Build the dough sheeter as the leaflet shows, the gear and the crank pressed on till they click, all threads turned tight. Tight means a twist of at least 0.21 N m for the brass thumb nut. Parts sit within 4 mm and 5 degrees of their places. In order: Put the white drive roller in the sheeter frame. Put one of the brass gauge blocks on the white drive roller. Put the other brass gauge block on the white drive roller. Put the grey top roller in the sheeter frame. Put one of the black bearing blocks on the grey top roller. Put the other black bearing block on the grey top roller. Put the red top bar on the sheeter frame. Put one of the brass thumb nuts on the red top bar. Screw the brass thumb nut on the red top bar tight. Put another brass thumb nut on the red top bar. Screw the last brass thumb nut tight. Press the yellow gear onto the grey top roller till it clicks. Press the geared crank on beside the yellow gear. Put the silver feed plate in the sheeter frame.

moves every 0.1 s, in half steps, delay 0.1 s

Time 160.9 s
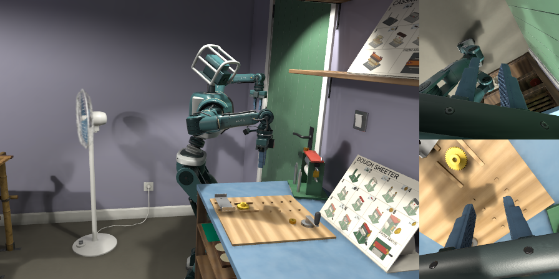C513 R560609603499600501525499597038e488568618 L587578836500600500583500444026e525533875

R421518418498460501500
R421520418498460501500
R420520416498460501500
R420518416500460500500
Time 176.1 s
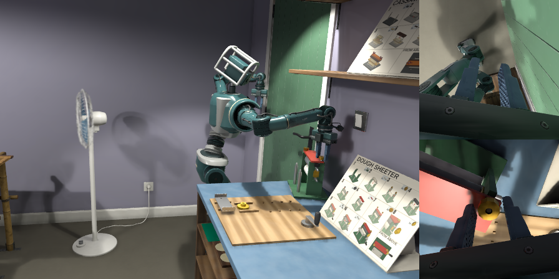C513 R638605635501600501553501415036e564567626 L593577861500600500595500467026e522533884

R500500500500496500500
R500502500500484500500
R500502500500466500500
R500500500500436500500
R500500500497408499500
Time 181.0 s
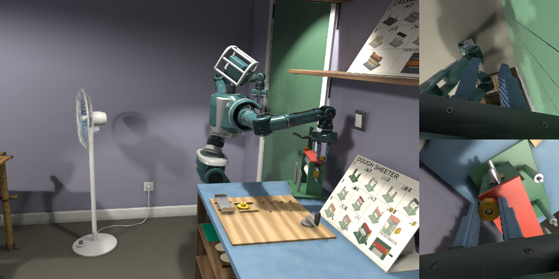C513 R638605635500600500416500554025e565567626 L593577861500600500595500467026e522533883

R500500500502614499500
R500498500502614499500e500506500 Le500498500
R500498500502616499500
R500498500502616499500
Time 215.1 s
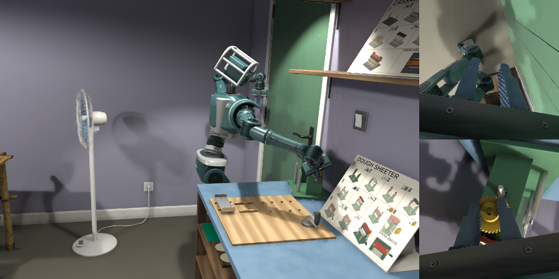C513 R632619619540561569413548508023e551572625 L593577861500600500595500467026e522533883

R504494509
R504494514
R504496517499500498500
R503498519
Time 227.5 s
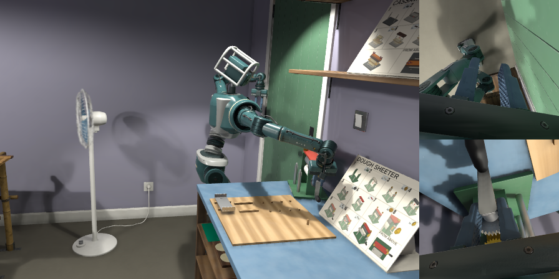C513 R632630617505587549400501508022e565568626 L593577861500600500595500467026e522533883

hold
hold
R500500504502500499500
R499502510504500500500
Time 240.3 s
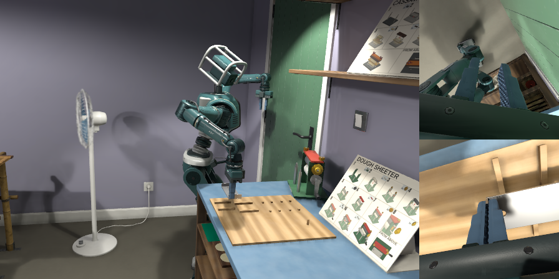C513 R536635586499600499484500599002e480554628 L598577837500600500583500444026e535533876

R595472565502508499500
R595472565502508499500
R593472566502508499500
R595470565501508497500
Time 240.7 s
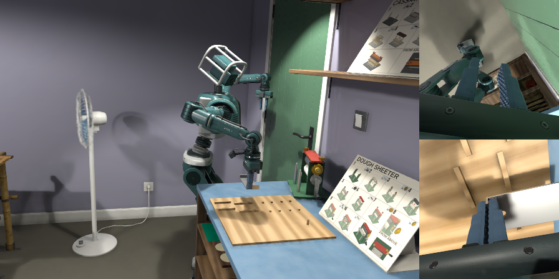C513 R556629600499600500490500600002e487556624 L598577837500600500583500444026e535533876

R593470563501508497500
R592472564502508499500
R593472566502508499500
R595472565502510499500
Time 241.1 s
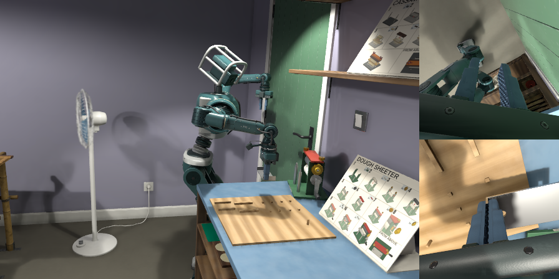C513 R575623614499600500496500600002e501560619 L598577837500600500583500444026e535533876

R595470565502510499500
R593470563502508499500
R592472564501508497500
R593472566501508497500
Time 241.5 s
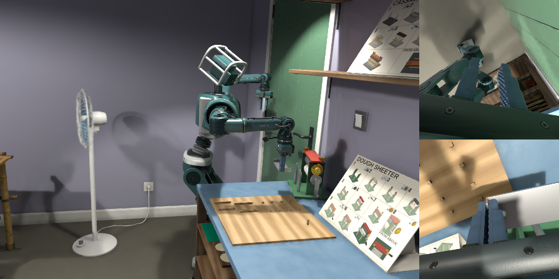C513 R594616628500600501502499600002e521569616 L598577837500600500583500444026e535533876

R592472564502508499500
R583482558502506499500e596522516
R569496548499506498500e580514520
R542512528499504498500
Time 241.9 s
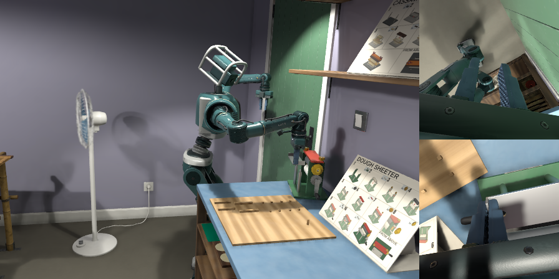C513 R612613640500600501508499600002e541575619 L598577837500600500583500444026e535533876

R515524512
R501518502
hold
hold
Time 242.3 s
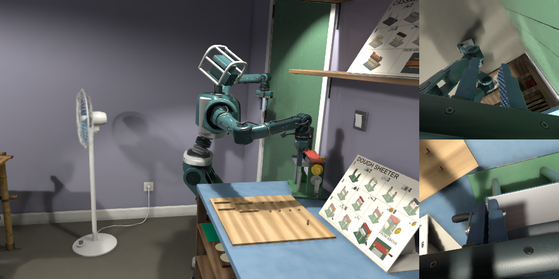C513 R614616641501600501508499600002e543576620 L598577837500600500583500444026e535533876

R495506496501500502500
R491512494
R494520494501500502500
R497526499
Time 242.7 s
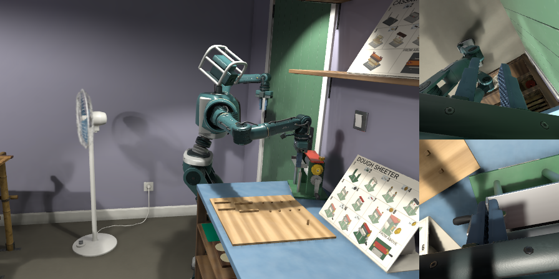C513 R613618640500600501508499600002e542576620 L598577837500600500583500444026e535533876

R500526500
R500520500
R500514500
R500510500
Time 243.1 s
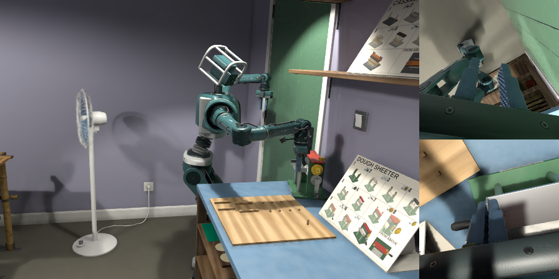C513 R613623640499600501508499600002e541577620 L598577837500600500583500444026e535533876

hold
hold
hold
R500500500500500500512
hold
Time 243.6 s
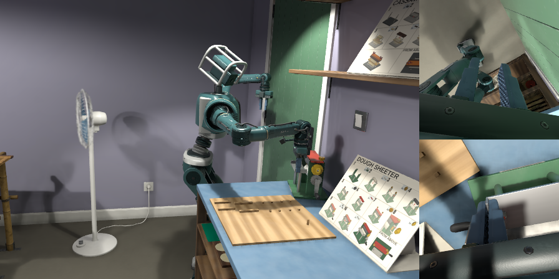C513 R613624640499600501508499600003e541577620 L598577837500600500583500444026e535533876

hold
hold
R500490500
R500472500
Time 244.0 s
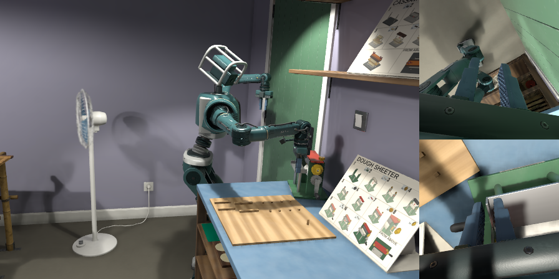C513 R613624640499600501508499600014e541577620 L598577837500600500583500444026e535533876

R494444506500500500536
R486416516
R470406531
R454416551
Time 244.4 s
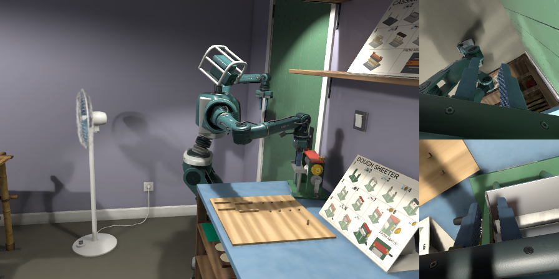C513 R611610642500600501508499600032e542574620 L598577837500600500583500444026e535533876

R441428564
R437436569
R445448562
R458462546e500482500 Le502500499
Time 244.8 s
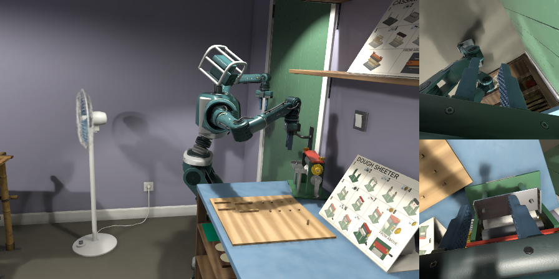C513 R599595655500600500508500600050e541571619 L598577837500600500583500444026e535533876

R475478528e499484498
R489492512
R498500504
hold
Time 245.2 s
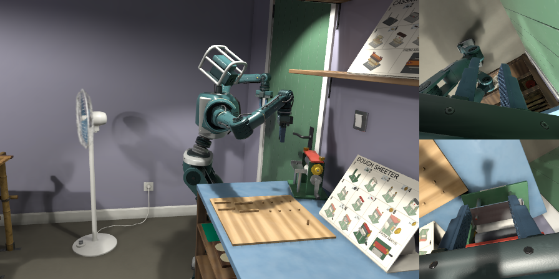C513 R594591660499600501508500600050e541569619 L598577837500600500583500444026e535533876

hold
hold
hold
hold
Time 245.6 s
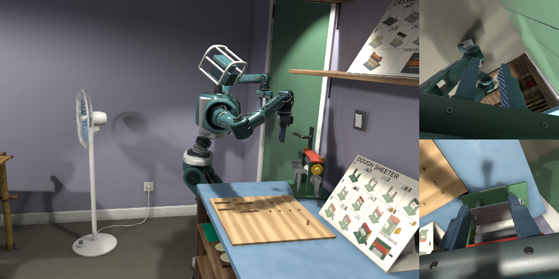C513 R594591660499600501508499600050e541569619 L598577837500600500583500444026e535533876

hold
hold
hold
hold
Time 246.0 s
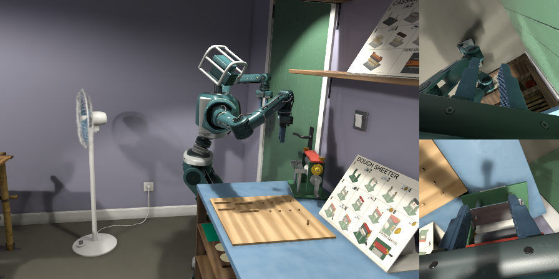C513 R594591660499600501508499600050e541569619 L598577837500600500583500444026e535533876

done
